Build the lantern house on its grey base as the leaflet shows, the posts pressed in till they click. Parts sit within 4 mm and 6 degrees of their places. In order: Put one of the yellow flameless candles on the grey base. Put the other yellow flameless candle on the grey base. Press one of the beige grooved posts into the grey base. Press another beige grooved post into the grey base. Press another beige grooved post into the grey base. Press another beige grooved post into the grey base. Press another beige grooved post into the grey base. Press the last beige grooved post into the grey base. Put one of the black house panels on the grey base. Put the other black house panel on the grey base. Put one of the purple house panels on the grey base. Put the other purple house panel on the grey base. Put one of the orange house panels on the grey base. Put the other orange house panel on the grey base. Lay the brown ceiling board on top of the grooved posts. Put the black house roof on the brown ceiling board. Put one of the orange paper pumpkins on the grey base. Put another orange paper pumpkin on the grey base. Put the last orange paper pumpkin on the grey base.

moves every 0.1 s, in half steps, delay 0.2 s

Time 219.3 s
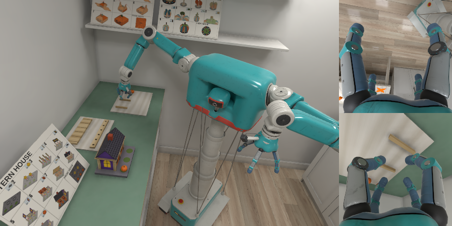C535 R439707590489597523405483527050t500468623i532500623m500531623r468500623e482597600 L601645388501600500423500564126t500573623i573500623m500427623r427500623e670612389

R513516608502520500500
R511516606502520500500
R513516608502518502500
R511514606502518502500
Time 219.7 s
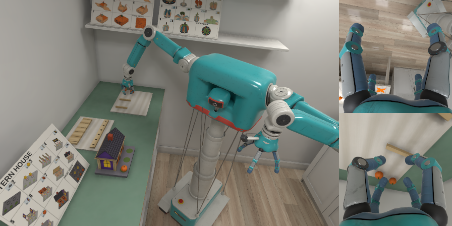C535 R441710613492596525410482540050t500468623i532500623m500531623r468500623e482596601 L601645388501600500423500564126t500573623i573500623m500427623r427500623e670612389

R511516604502520502500
R510524596502518502500
R510532582502514502500
R505538548502508502500
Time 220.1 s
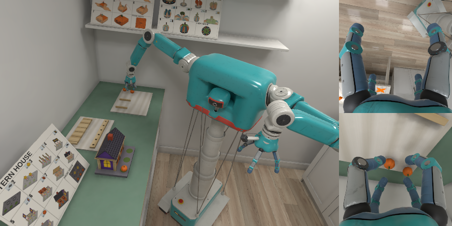C535 R443715635494596528417480552050t500468623i532500623m500531623r468500623e483603604 L601645388501600500423500564126t500573623i573500623m500427623r427500623e670612389

R502538518
R500496504500500500500
hold
hold
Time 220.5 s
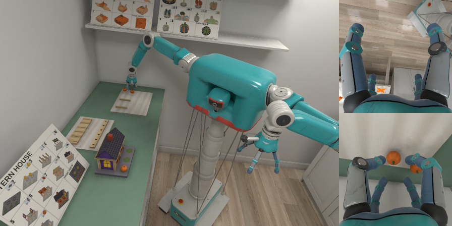C535 R444718640495596528419479554050t500468623i532500623m500531623r468500623e483607606 L601645388501600500423500564126t500573623i573500623m500427623r427500623e670612389

hold
hold
hold
B508500500
B521500500
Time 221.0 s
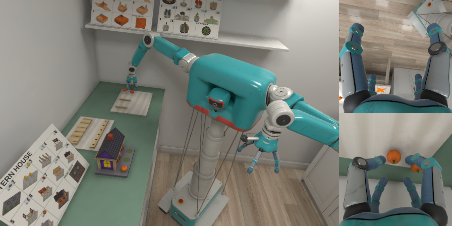C535 R444718641495596529419479554050t500468623i532500623m500531623r468500623e483607606 L601645388501600500423500564126t500573623i573500623m500427623r427500623e670612389

B529500500
B526500501
R500498498 B514500501
hold
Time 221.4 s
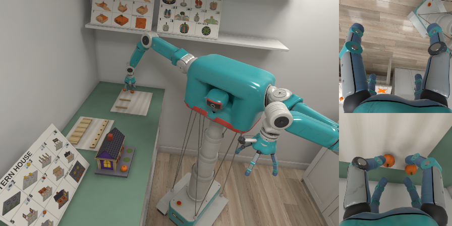C535 R438718634495596529419479555050t500468623i532500623m500531623r468500623e477607598 L595646381501600500423501564126t500573623i573500623m500427623r427500623e664612381

hold
hold
hold
hold
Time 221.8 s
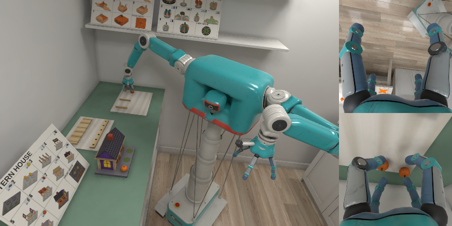C535 R437718633495596528419479555050t500468623i532500623m500531623r468500623e476607597 L595645381501600500423501564126t500573623i573500623m500427623r427500623e663611380

hold
hold
hold
hold
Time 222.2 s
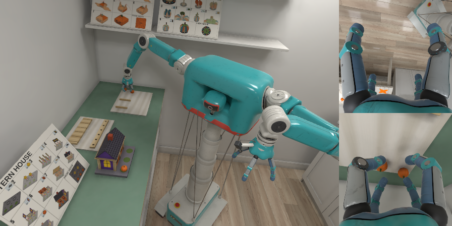C535 R437718632495596528419479555050t500468623i532500623m500531623r468500623e476607597 L594645380501600500423500564126t500573623i573500623m500427623r427500623e663612380

R496490482
R489482464
R483472442498500498500
R478466425
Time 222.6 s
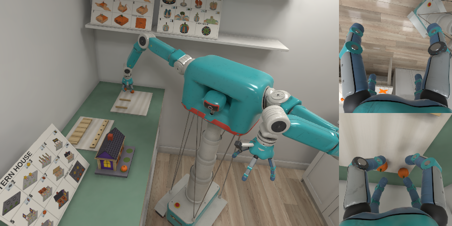C535 R436717630495596528419479555050t500468623i532500623m500531623r468500623e475605596 L594645380501600500423501564126t500573623i573500623m500427623r427500623e663612380

R476464419498500498500
R474464417496500498500
R474462417
R476460417498500496500
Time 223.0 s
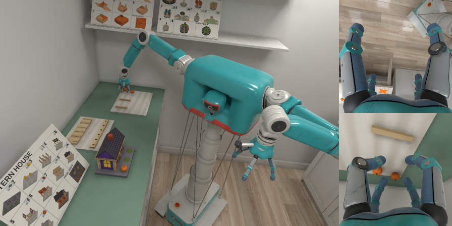C535 R431710614496596527419481555050t500468623i532500623m500531623r468500623e475599593 L594645380501600500423501564126t500573623i573500623m500427623r427500623e663612380

R474454415498500496500
R474450415496500498500
R474444419496502498500
R476438425
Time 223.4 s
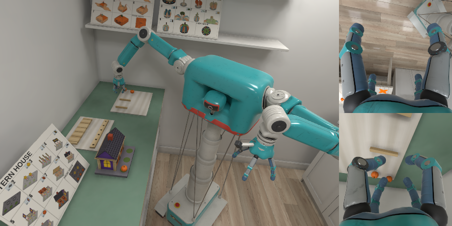C535 R425701595498597525418484555050t500468623i532500623m500531623r468500623e475596591 L594645380501600500423501564126t500573623i573500623m500427623r427500623e663612380

R478432429498500498500
R478428431496500498500
R476424433496500498500
R478424437
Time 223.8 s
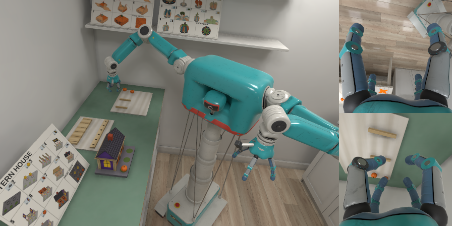C535 R420688579499597523418486556050t500468623i532500623m500531623r468500623e475594590 L594645380501600500423501564126t500573623i573500623m500427623r427500623e663612380

R479422439498500498500
R479424439498500496500
R479426441498500498500
R481432444498500498500
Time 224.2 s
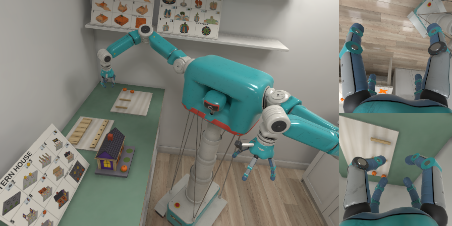C535 R415672564500598521418488556050t500468623i532500623m500531623r468500623e473598589 L594645380501600500423500564126t500573623i573500623m500427623r427500623e663612380

R487446456
R491464470
R496480486500500500500
hold
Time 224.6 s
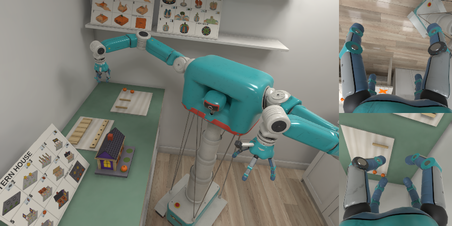C535 R411659553502598520418490556050t500468623i532500623m500531623r468500623e468606586 L594645380501600500423500564126t500573623i573500623m500427623r427500623e663612380

hold
hold
hold
hold
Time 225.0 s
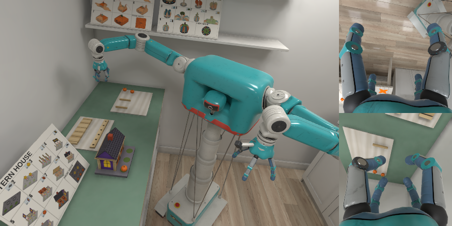C535 R411658552502598520418490556050t500468623i532500623m500531623r468500623e467606586 L594645380501600500423500564126t500573623i573500623m500427623r427500623e663612380

R500498502
hold
R500498500
hold
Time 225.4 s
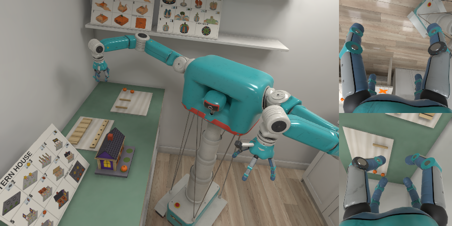C535 R411658552502598520418490556050t500468623i532500623m500531623r468500623e467606586 L594645380501600500423500564126t500573623i573500623m500427623r427500623e663612380

hold
hold
R500504502 L502502502
R500514502e500512500 L500512502e498520498
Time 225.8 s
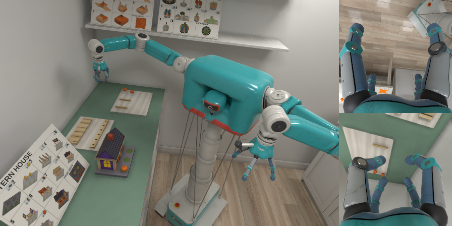C535 R411658552502598520418490556050t500468623i532500623m500531623r468500623e467607586 L594645380501600500423500564126t500573623i573500623m500427623r427500623e663612380

R500524502e500524500 L500524500e498534498
R502530500e500532500 L500532500e498540498
R502538500e500536500 L502540500e500542500
R500546500e500540500 L502546502e500548500
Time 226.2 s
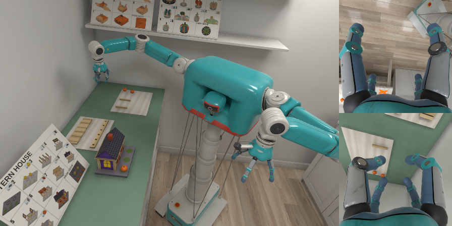C535 R411663552502598520418490556050t500468623i532500623m500531623r468500623e467611586 L594649380501600500423500564126t500573623i573500623m500427623r427500623e663617380

R500542500e500538500 L502542502e500546498
R500534500e500534500 L500534502e498538498
R502530502e500532500 L500530502e498534498
R502530502e500532500 L500530500e498536498
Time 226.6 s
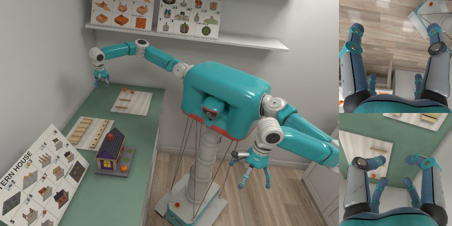C535 R411672552502598520418490556050t500468623i532500623m500531623r468500623e467619586 L594659380501600500423501564126t500573623i573500623m500427623r427500623e663627380

R502530502e500530498 L502530500e498536498
R500538500e500536498 L500538500e500542498
R500538500e500540498 L500538502e498544498
R500540502e500540500 L500540502e498546498
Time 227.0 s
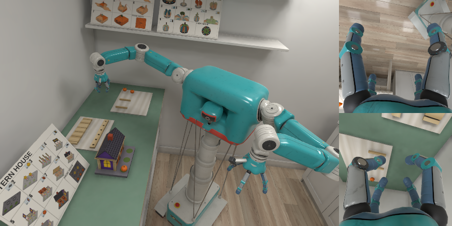C535 R411679552502598520418490556050t500468623i532500623m500531623r468500623e467626586 L594666380501600500423501564126t500573623i573500623m500427623r427500623e663635379

R500538502e500536500 L502538502e500542498
R502536500e500534498 L502536502e500538498
R502538500e500536498 L502538500e498542498
R500540502e500538498 L500540500e498546498
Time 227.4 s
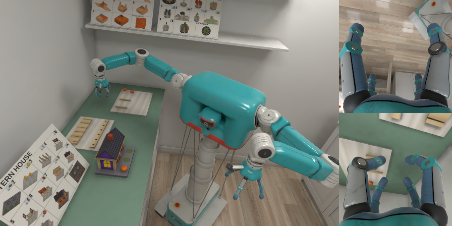C535 R411688552502598520418490556050t500468623i532500623m500531623r468500623e467634585 L594675380501600500423501564126t500573623i573500623m500427623r427500623e663644379

R500540502e500538498 L500540500e498546498
R502542502e500540498 L500542502e498548498
R502544500e500540498 L502544502e498550496
R500542500e500538498 L502542500e498548496
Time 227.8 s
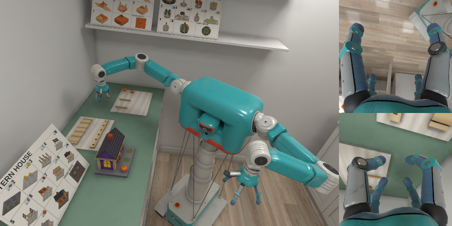C535 R411698552502598520418490556050t500468623i532500623m500531623r468500623e467642585 L594685380501600500423500564126t500573623i573500623m500427623r427500623e662654379

R500540500e500534498 L502540500e500546498
R502538502e500530498 L502538502e500542498
R502534502e500528496 L502536502e498540496
R500532500e502528496 L500532502e498540496
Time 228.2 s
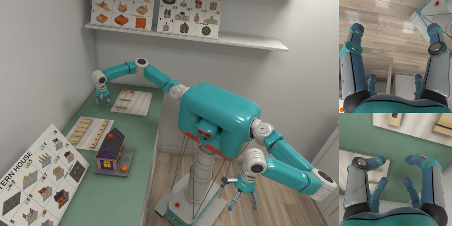C535 R411707552502598520418490556050t500468623i532500623m500531623r468500623e468650585 L594694380501600500423500564126t500573623i573500623m500427623r427500623e662664378

R500528500e502526496 L500526500e496540496
R500518502e502518496 L500518500e496530496
R502506502 L502508502e496518498
L502500502e502504500
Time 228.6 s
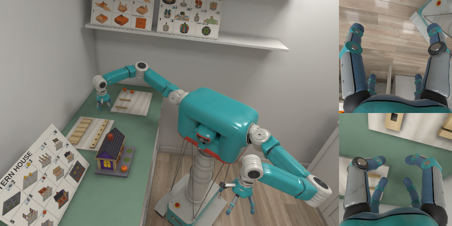C535 R411714552502598520418490556050t500468623i532500623m500531623r468500623e468655584 L594701380501600501423500564126t500573623i573500623m500427623r427500623e662672377

hold
hold
hold
hold
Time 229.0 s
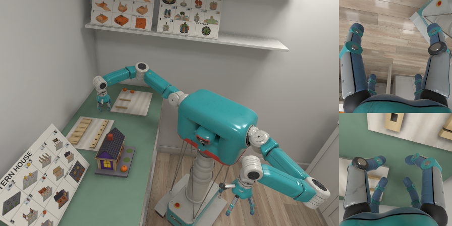C535 R411715552502598520418490556050t500468623i532500623m500531623r468500623e468655584 L594702380501600500423500564126t500573623i573500623m500427623r427500623e662672377

B500500495
B500500484
B500500467
R502498506 L500498502 B500499451
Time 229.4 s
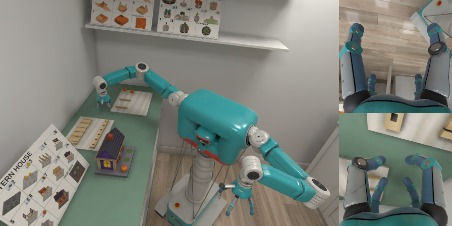C535 R411715553502598520418490557050t500468623i532500623m500531623r468500623e469655586 L594702380501600500423500564126t500573623i573500623m500427623r427500623e660672376

L498498502 B500498440
R500500502 B500497432
B501495429
R502498502498502500500 L500498500 B501493432
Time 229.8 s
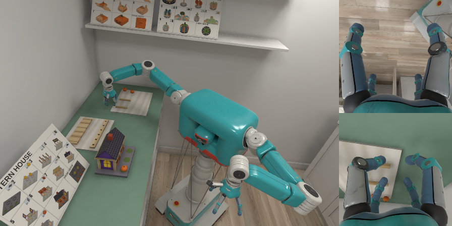C535 R421715578505598520427490568050t500468623i532500623m500531623r468500623e485654603 L576702380501600500433500574126t500573623i573500623m500427623r427500623e639672366

R500498500 B500491438
R500498500500500500500 B500489447
B500487458
R498498500 B500485474
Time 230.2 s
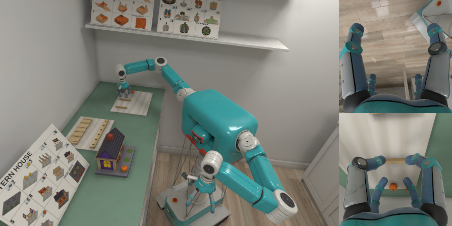C535 R439715609509598517443491582050t500468623i532500623m500531623r468500623e506654620 L552702384501600500449500586126t500573623i573500623m500427623r427500623e612672358

R498498498 L502498500 B499484490
R500498496 L504498498
L506496500
hold
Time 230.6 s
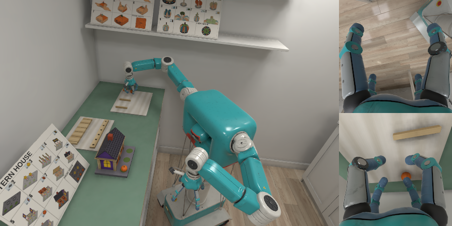C535 R446715618510598517448490585050t500468623i532500623m500531623r468500623e512654623 L544702386501600500455501589126t500573623i573500623m500427623r427500623e604672356

hold
R500498500
hold
hold
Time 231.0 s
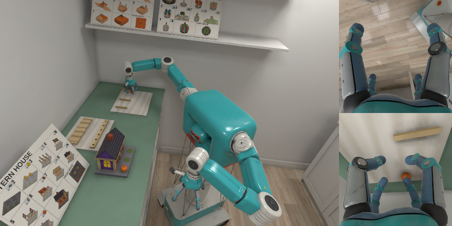C535 R446715618510598517448490585050t500468623i532500623m500531623r468500623e512655623 L544702386501600500455500589126t500573623i573500623m500427623r427500623e605672356

R498494518502496502500t500499500i501500500m500501500r499500500 B500500500
R495490540506490502500
R492484564510486502500
R492484580512482504500m500501500
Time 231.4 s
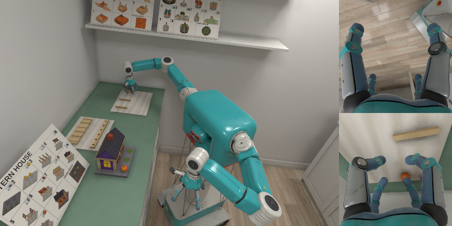C535 R445714620509598518446489584051t500468623i532500623m500532623r468500623e511654623 L544702385501600500455500589126t500573623i573500623m500427623r427500623e604672356

R492494582512482506500 L502496502
R492510570510486504500
R495524542506492502500
R500530516
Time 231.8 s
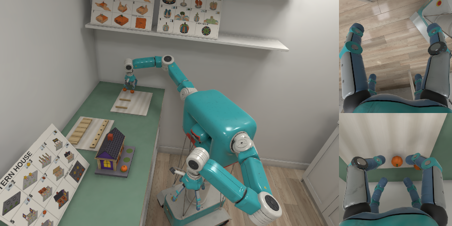C535 R443713636504596527437481575052t500467623i533500623m500533623r468500623e513651623 L544702386501600500455500589126t500573623i573500623m500427623r427500623e605672356

R502520502
L500498500
hold
hold
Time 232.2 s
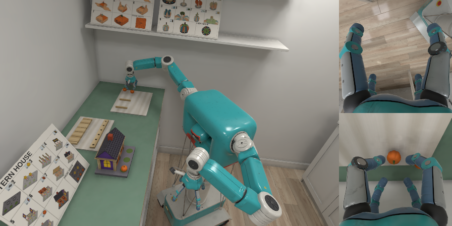C535 R443718640503596529435480574052t500467623i533500623m500533623r468500623e513653623 L544702386501600500455500589126t500573623i573500623m500427623r427500623e605672356

R504510506t500504500i496500500m500496500r505500500
R506524514t500505500i495500500m500495500
R508538514t500505500i495500500m500495500r505500500
R506544510t500505500i495500500m500495500r505500500
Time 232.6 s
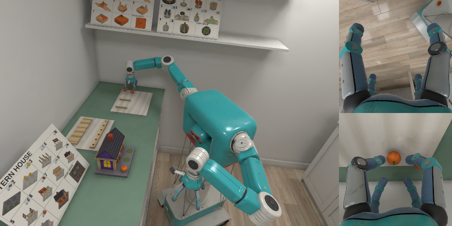C535 R443720641503596529435479574049t500469623i531500623m500531623r469500623e513653623 L544702386501600500455500589126t500573623i573500623m500427623r427500623e605672356

R504540506t500505500i495500500m500495500r505500500
R500530502t500505500i495500500m500495500r505500500
R500516500t500505500i495500500m500495500r505500500
R500502500t500505500i495500500m500495500r505500500 L504498500
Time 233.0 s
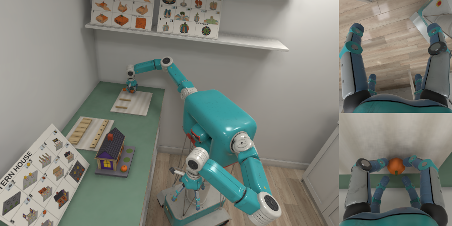C535 R444729643503596529435480574037t500475623i525500623m500525623r475500623e512656624 L544702386501600500455500589126t500573623i573500623m500427623r427500623e604672356

R500502500t500504500i495500500m500495500r506500500
Rt500502499i496500498m500496498r504500498
Rt500506497i490500496m500489495r511500495
R500498502t500510495i484500493m500483492r516500492
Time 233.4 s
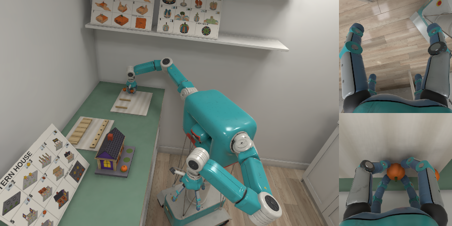C535 R444729642502596529436479574030t500479623i522500624m500523624r478500624e512657624 L544702386501600500455500589126t500573623i573500623m500427623r427500623e605672356

R500480502t500510495i484500492m500483492r517500492
R502458496502498500500
R505448466500492500500
R510454434498484498500i485500493
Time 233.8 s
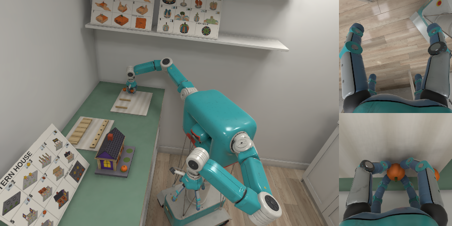C535 R444727642503596529435480574028t500480622i521500623m500521623r480500623e513655624 L544702386501600500455501589126t500573623i573500623m500427623r427500623e605672356

R514468410496478498500t500506498i490500496m500489496r511500496
R516478398494476498500
R515482394494474498500
R515484396496474498500t500507497r511500495
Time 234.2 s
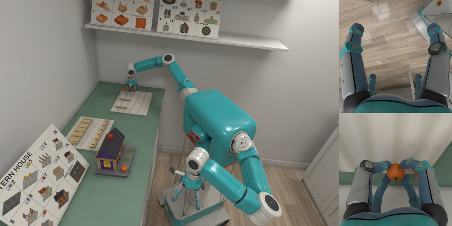C535 R446719627500596528426481565028t500480623i521500623m500521623r479500623e515646622 L544702386501600500455500589126t500573623i573500623m500427623r427500623e605672356

R515484392496474498500
R515484394496474498500
R515484394496474498500
R515484396496474500500
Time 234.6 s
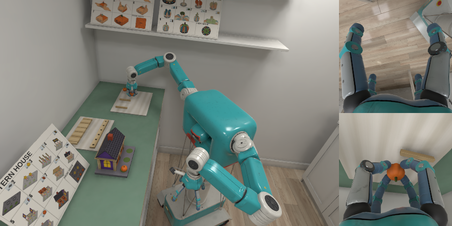C535 R449716604496597524415484550028t500480623i521500623m500522623r479500623e514648622 L544702386501600500455500589126t500573623i573500623m500427623r427500623e605672356

R515484396496474500500
R516484402496476500500
R508490438498484500500
R504494480
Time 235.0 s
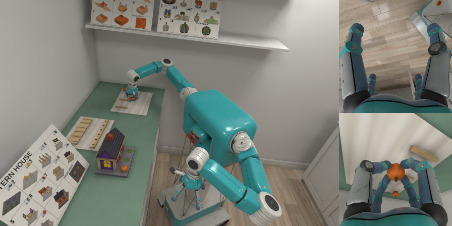C535 R452713581492598521407485533028t500480623i521500623m500522623r479500623e505665622 L544702386501600500455500589126t500573623i573500623m500427623r427500623e605672356

hold
R502498502
R502498494500498500500
R507494456498490500500e476514483
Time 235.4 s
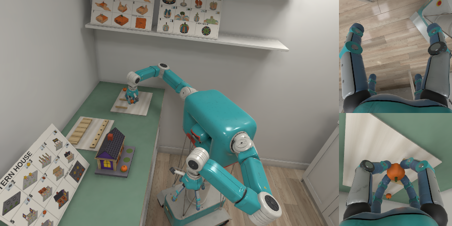C535 R453712576491598520405485528028t500480623i521500623m500522623r479500623e503667621 L544702386501600500455500589126t500573623i573500623m500427623r427500623e605672356

R512488416498480500500e451520461
R515484394498474500500e441516447
R515482392498472500500e441504441 Le498500500
R517484394498472500500e444494435 Le500500500
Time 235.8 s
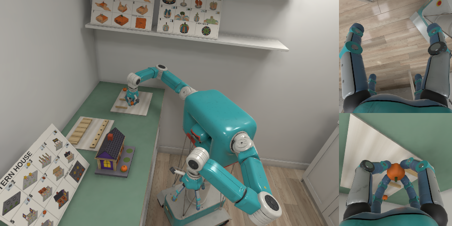C535 R454711563489598518403486519028t500480623i521500623m500522623r479500623e495670614 L544702386501600500455500589126t500573623i573500623m500427623r427500623e605672356

R517484394498474502500e446486431 Le498500500
R515482392498474502500e452478425
R515484394498474502500e456470421 Le500498500
R515484394498474502500e460474415
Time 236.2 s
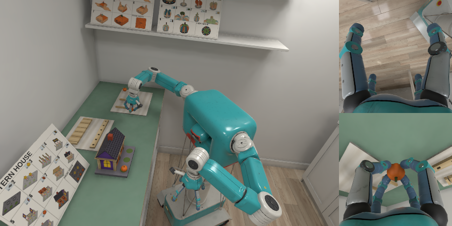C535 R458708540485598515401485499028t500480623i521500623m500522623r479500623e483667599 L544702386501600500455501589126t500573623i573500623m500427623r427500623e605672356

R517482394500472502500e466470413
R517482394500472502500e472472411
R515482394500474502500e478472407
R515484394500474502500e484478404
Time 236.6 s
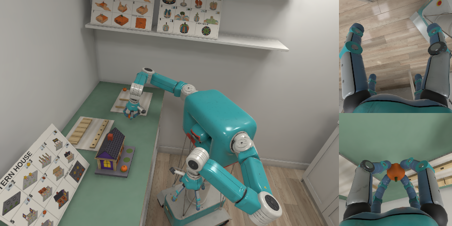C535 R461705517481598512404484479028t500480623i521500623m500522623r480500623e476661580 L544702386501600500455501589126t500573623i573500623m500427623r427500623e605672356

R515484396500474504500
R517484394500472504500
R515482394500474504500
R517484394500474504500
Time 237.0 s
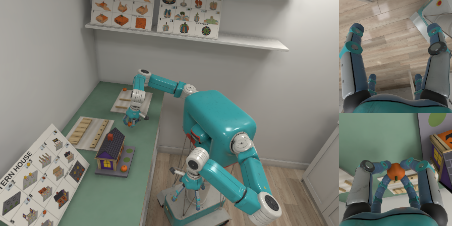C535 R464702494478597508410482461028t500480622i521500623m500522623r480500623e473658559 L544702386501600500455500589126t500573623i573500623m500427623r427500623e605672356

R517484394500474504500
R515490396500474504500
R516502398502474504500
R514534414502478504500i488500495m500488495
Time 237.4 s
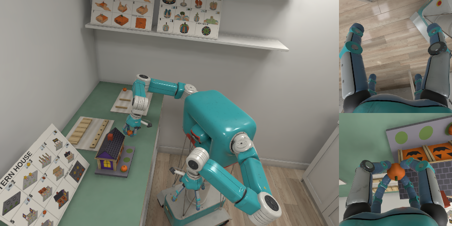C535 R467699470474596504420481444028t500480622i521500623m500522623r480500623e476657537 L544702386501600500455501589126t500573623i573500623m500427623r427500623e605672356

R510566434500484504500t500508496i487500494m500486494r513500495
R505588464500490502500t500509496i485500493m500485493r514500494
R502590486t500508496i487500494m500486494r513500495
R502574498t500507497i489500495m500488495r511500495
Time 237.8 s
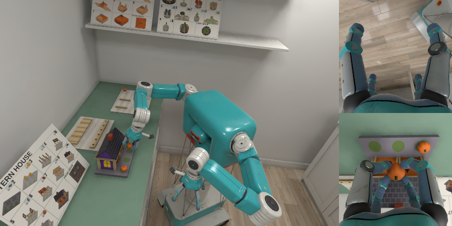C535 R469709453471596502429480433028t500481622i521500623m500521623r480500623e480663524 L544702386501600500455500589126t500573623i573500623m500427623r427500623e605672356

R504550500t500506498i490500496m500489496r510500496
R502524500
Rt500506497
hold
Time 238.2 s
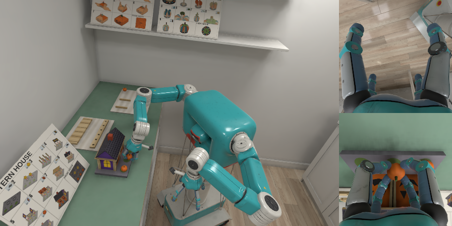C535 R469724452471596502430480432028t500480623i521500623m500521623r480500623e479669524 L544702386501600500455500589126t500573623i573500623m500427623r427500623e605672356

R502496502
hold
R494498508
R486500512
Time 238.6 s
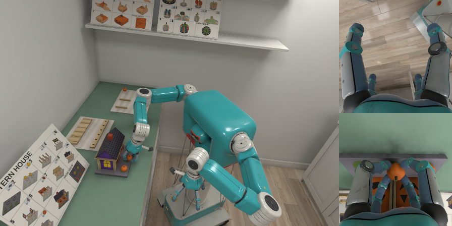C535 R469724452471596502430480432028t500480622i521500623m500521623r480500623e479669524 L544702386501600500455500589126t500573623i573500623m500427623r427500623e605672356

R484504512
R488508510498500502500
R496508506
R500506504
